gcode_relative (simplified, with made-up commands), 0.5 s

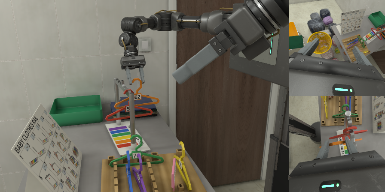R 507 -340 1156, -3 54 -84, 100 6 0, 50. L 591 450 1379, 59 -49 -64, -64 -77 0, 110. Base. Camera 784 865 1472, -24 -92 -30, -97 26 -3

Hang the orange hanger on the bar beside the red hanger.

T1 G91 G1 X26.2 Y1.6 Z-1.7 A0.0 B0.0 C-0.5 S48.0
